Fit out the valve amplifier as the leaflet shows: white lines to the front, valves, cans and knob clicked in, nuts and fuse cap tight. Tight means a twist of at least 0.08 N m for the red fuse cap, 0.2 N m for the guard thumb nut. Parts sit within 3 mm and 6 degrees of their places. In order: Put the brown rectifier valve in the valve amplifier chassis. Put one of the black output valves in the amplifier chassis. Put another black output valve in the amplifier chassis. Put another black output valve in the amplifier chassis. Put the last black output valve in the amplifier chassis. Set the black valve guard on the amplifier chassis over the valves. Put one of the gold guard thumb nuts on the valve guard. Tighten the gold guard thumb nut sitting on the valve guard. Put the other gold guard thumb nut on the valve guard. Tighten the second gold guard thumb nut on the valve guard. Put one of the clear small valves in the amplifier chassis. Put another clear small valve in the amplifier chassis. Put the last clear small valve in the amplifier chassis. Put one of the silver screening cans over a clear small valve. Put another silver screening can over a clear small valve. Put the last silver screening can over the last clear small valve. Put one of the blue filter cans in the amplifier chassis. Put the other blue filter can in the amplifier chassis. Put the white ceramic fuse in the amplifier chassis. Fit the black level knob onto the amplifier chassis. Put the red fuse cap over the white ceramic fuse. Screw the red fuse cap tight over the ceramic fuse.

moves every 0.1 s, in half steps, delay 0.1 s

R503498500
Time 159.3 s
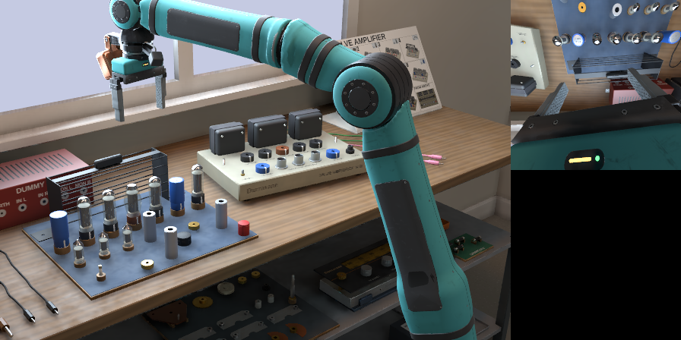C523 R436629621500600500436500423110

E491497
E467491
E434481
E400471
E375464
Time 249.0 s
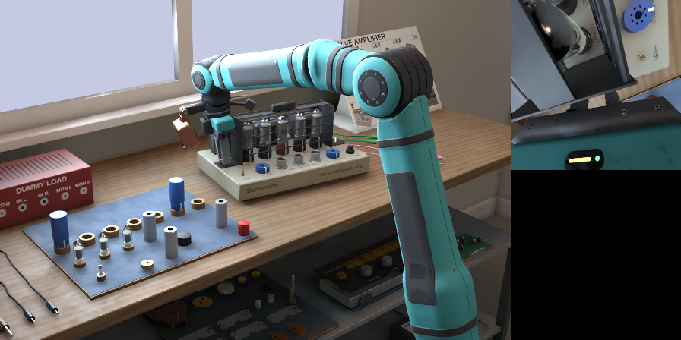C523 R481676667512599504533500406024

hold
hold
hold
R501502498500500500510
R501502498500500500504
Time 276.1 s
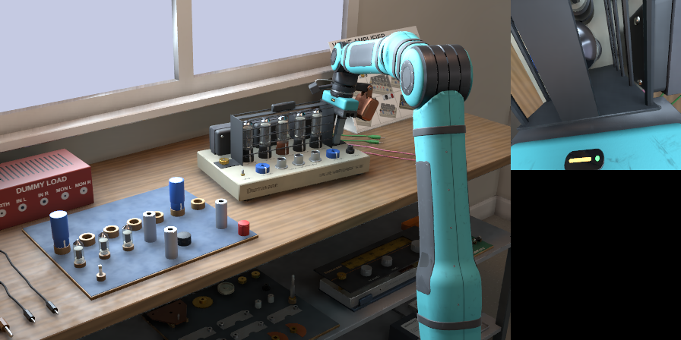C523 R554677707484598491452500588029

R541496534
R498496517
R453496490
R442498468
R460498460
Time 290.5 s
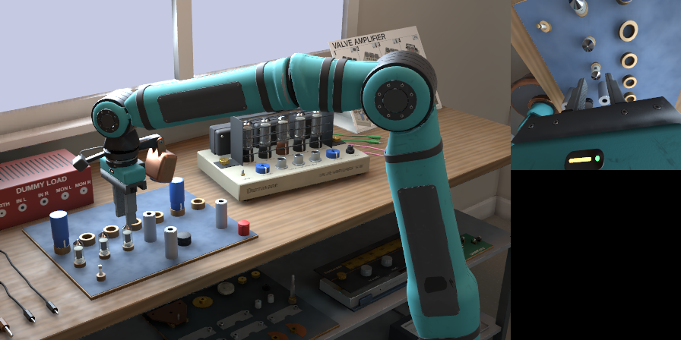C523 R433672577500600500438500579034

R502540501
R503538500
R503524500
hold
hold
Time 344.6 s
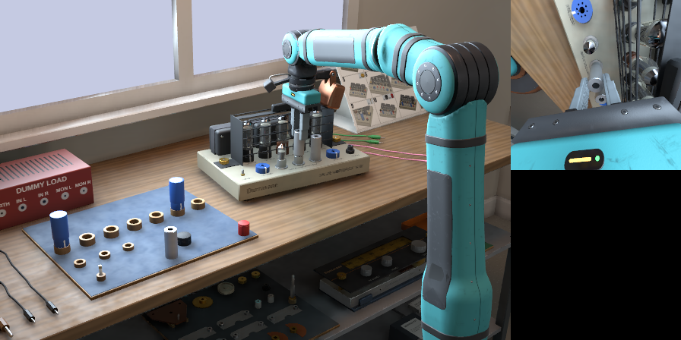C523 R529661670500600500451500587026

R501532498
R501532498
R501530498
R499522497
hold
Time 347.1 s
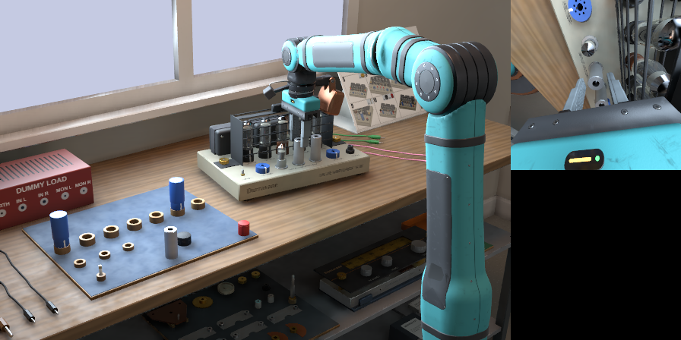C523 R529663670500600500451500587040

R465444451
R447464422
R431486402
R425504392
R423512388
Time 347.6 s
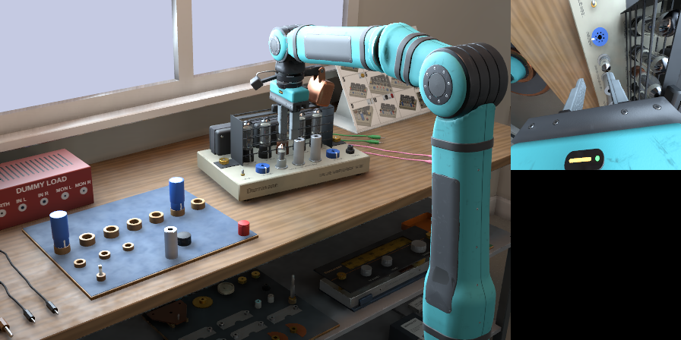C523 R519655657501600500451500587040

R423516388
R422518388
R423518387
R422518388
R422518388
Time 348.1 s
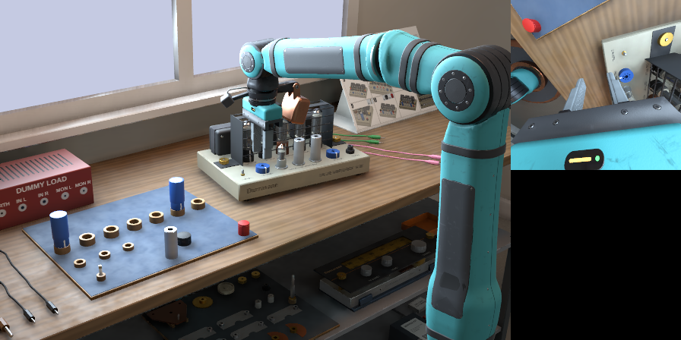C523 R505659637501600501451500587040

R422518388
R422518388
R422518388
R422518388
R422518388
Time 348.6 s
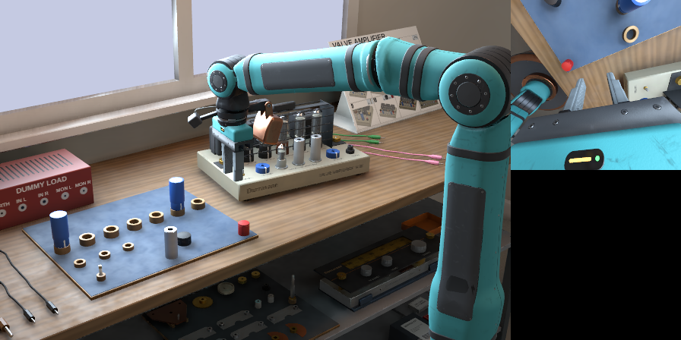C523 R486663611501600501451500587040

R422518388
R422518388
R422520388
R423520391
R425518392
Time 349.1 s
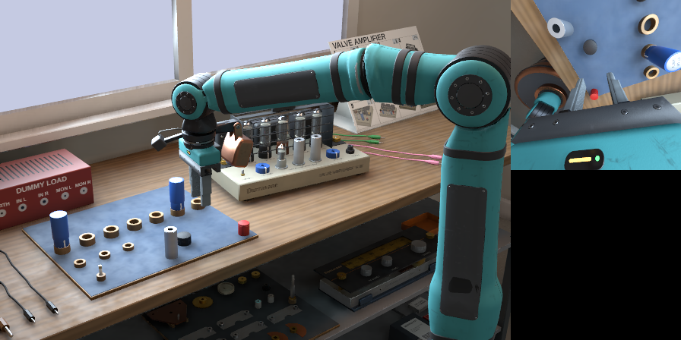C523 R470667587501600501451500587040

R433514403
R444512419
R462508445
R480504470
hold
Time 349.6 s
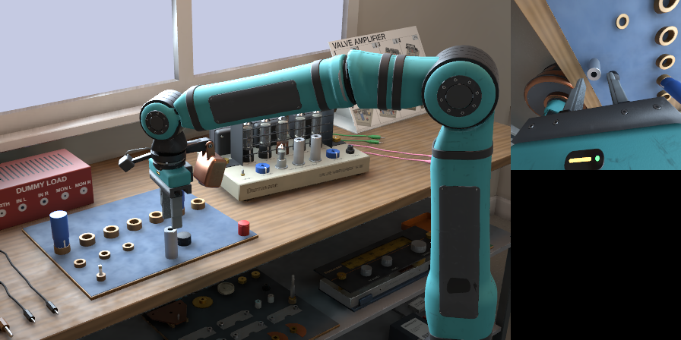C523 R458670571501600501451500587040

hold
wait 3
R503498502
R505498503
hold
hold
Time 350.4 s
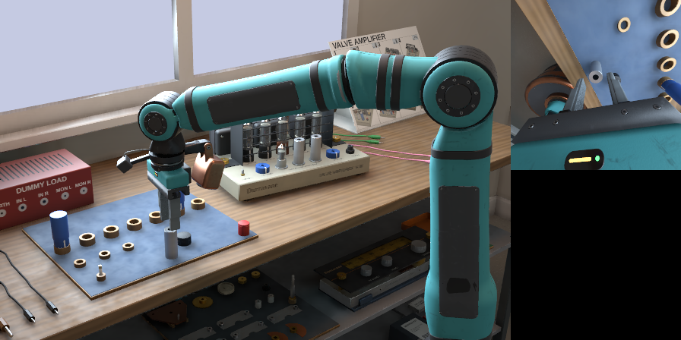C523 R457671570500600500451500587040

hold
R503514499
R501530498
R501540498
R500538500
R502524501
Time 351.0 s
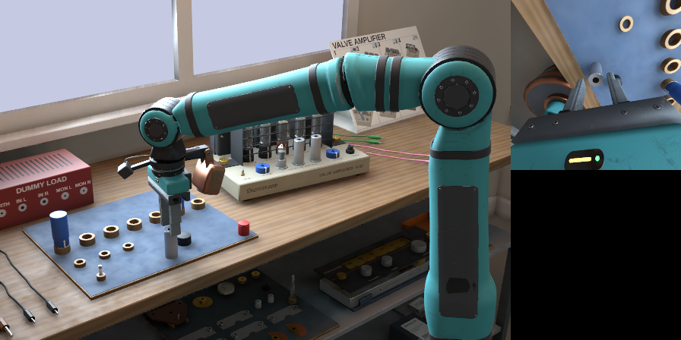C523 R457675570500600500451500587040

hold
R503502499
hold
hold
R503498499500500500460
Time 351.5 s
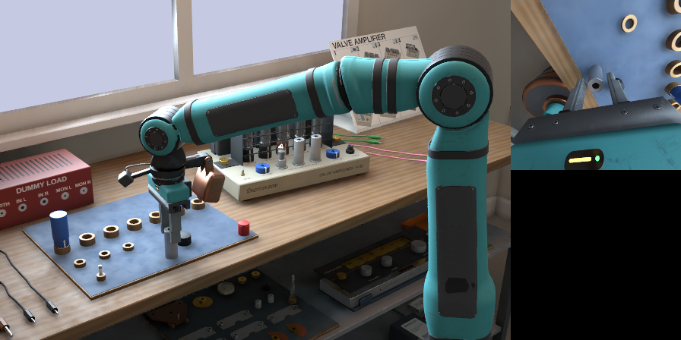C523 R457678570500600500451500587040

hold
hold
hold
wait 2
R503472502
R507448508
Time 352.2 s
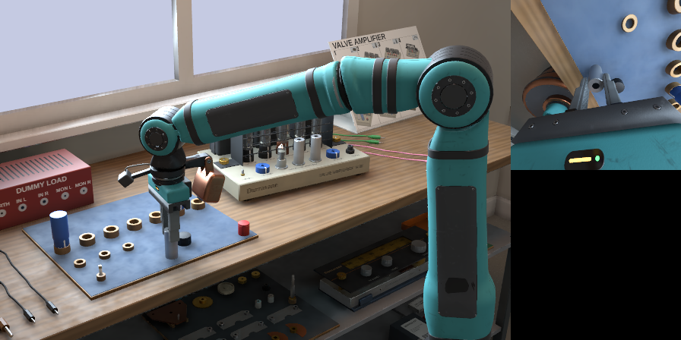C523 R457678570501600500451500587026

R522428531
R540424556
R556432584
R567444601
R573458612
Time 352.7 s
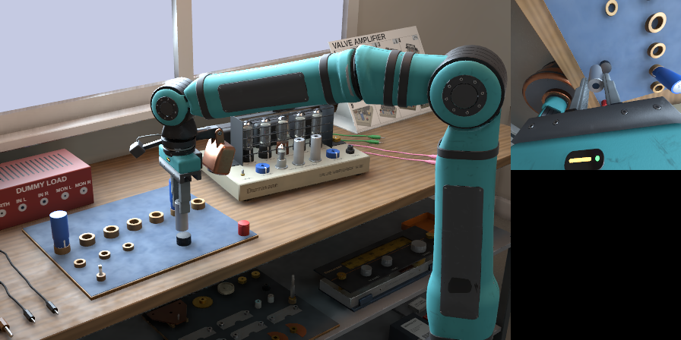C523 R463665580500600500451500587026

R575464615
R577468616
R577468616
R577468616
R577468616
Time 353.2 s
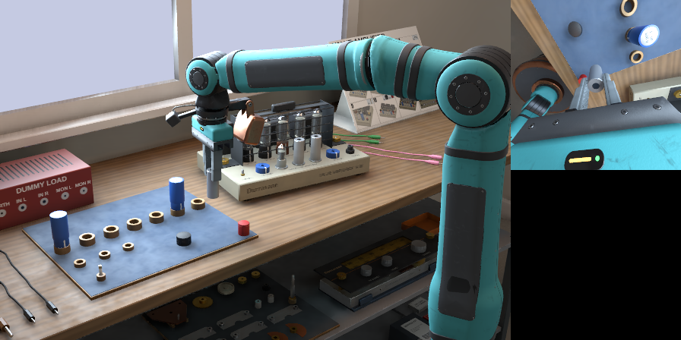C523 R479658604500600499451500587026

R577468616
R577470616
R577468616
R577468616
R577468616
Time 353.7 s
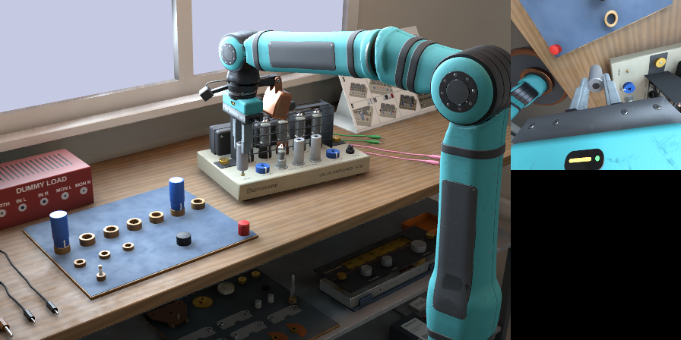C523 R493652626500600499451501587026

R577470616
R577470616
R575470615
R570478605
R561492591
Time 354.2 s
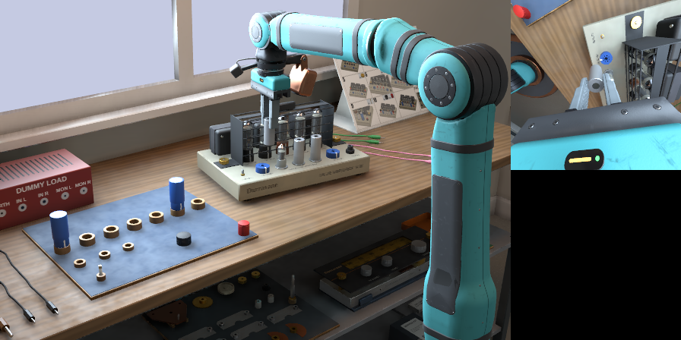C523 R509645651500600500451500587026

R545514564
R527532538
R512530516
hold
hold
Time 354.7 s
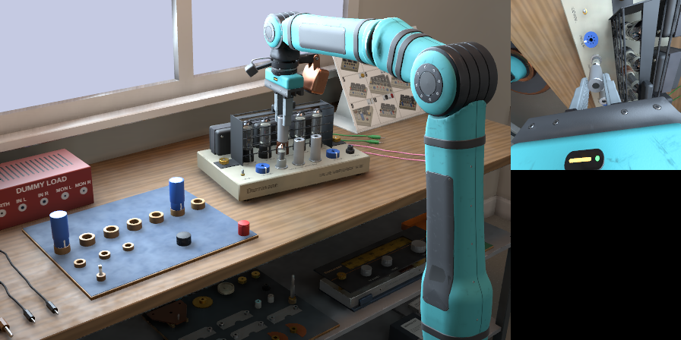C523 R518649664500600500451500587026

hold
hold
hold
hold
R497498496
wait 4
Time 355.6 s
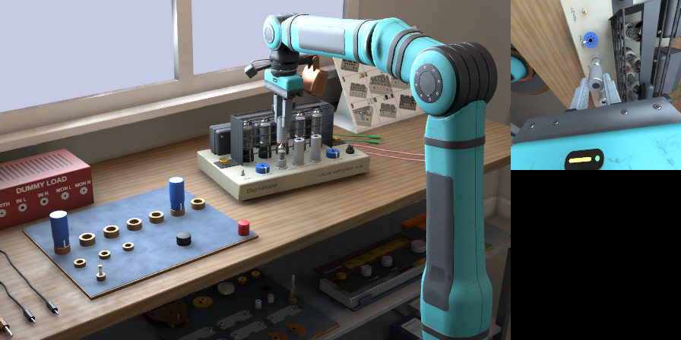C523 R518649664500600500451500587026

R500516496
R500538496
R499556497
R501558498
R501540498
hold
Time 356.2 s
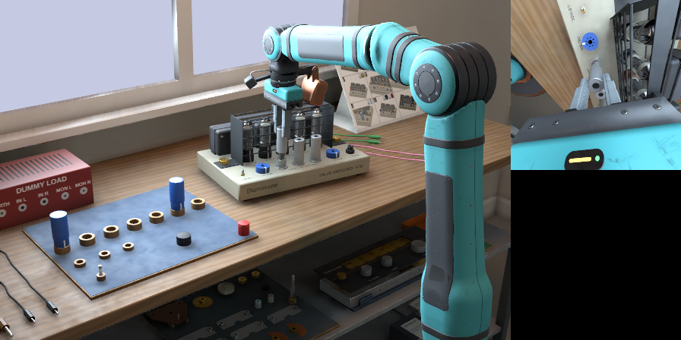C523 R517657664500600500451500587026

hold
hold
R501510498
R501522498
R501530498499500502500
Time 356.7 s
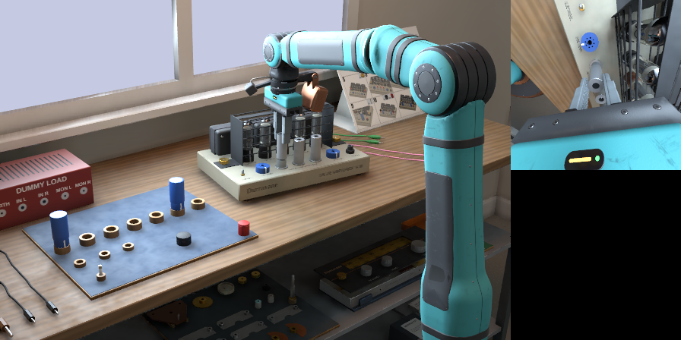C523 R518661664500600500451500587026

R499532497
R499532497
R499532497
R501522498
R501520498
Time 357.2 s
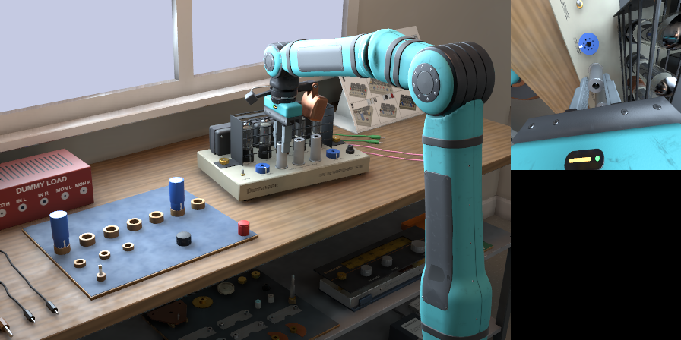C523 R518666664499600500451500587026

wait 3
R501504498
R501496498
R501494498
hold
hold
R501494498500500500522
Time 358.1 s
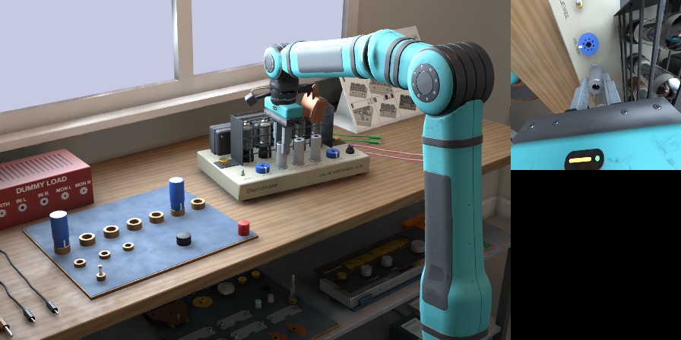C523 R518667664500600500451500587026

hold
hold
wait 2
R500496496
R500492496
R500474496
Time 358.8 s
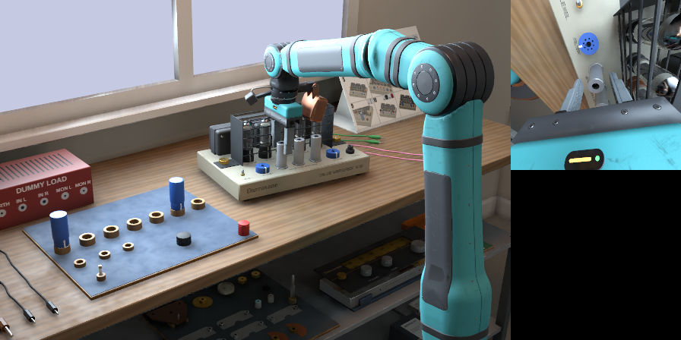C523 R518667664500600499451500587048

R498454495
R488446480
R472452459500498500500
R450472433502496501500
R431490414500494500500
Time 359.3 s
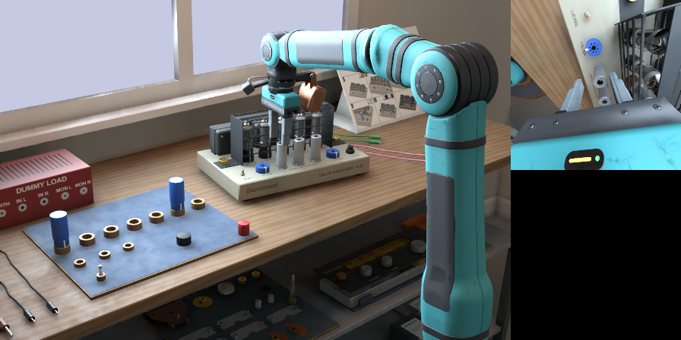C523 R516659662500600500451500587048

R418504401500492500500
R409510401500492500500
R404510403500492500500
R399510408500492500500
R395510415499490502500
